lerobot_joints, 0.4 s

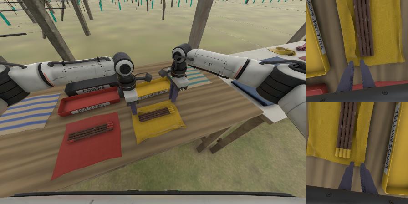R joints 86 20 -90 70 -93 88 -60, 554 -112 39, 0 0 -100, 94 34 0, 19. L joints 87 28 -92 95 88 -87 -3, 466 99 41, 0 0 -100, -94 -34 1, 19. Torso joints 356. Base. Head 0 49. Camera 148 0 472, 66 0 -75, 0 -100 0
{"right_j1.pos": 86.1, "right_j2.pos": 20.3, "right_j3.pos": -89.7, "right_j4.pos": 70.4, "right_j5.pos": -92.9, "right_j6.pos": 87.8, "right_j7.pos": -59.5, "right_grip.pos": 15, "left_j1.pos": 87.4, "left_j2.pos": 27.9, "left_j3.pos": -92.2, "left_j4.pos": 95.0, "left_j5.pos": 87.7, "left_j6.pos": -86.7, "left_j7.pos": -3.1, "left_grip.pos": 15, "t1.pos": 356.2, "forward.pos": 0.0, "left.pos": 0.0, "turn_left.pos": 0.0, "pan.pos": 0.0, "tilt.pos": 48.8}

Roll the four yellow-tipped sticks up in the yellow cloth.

{"right_j1.pos": 85.9, "right_j2.pos": 20.2, "right_j3.pos": -89.8, "right_j4.pos": 70.1, "right_j5.pos": -93.0, "right_j6.pos": 87.5, "right_j7.pos": -59.7, "right_grip.pos": 15, "left_j1.pos": 87.2, "left_j2.pos": 27.9, "left_j3.pos": -92.4, "left_j4.pos": 94.7, "left_j5.pos": 87.3, "left_j6.pos": -86.4, "left_j7.pos": -3.4, "left_grip.pos": 15, "t1.pos": 356.0, "forward.pos": 0.1, "left.pos": 0.1, "turn_left.pos": 0.0, "pan.pos": 0.1, "tilt.pos": 48.8}
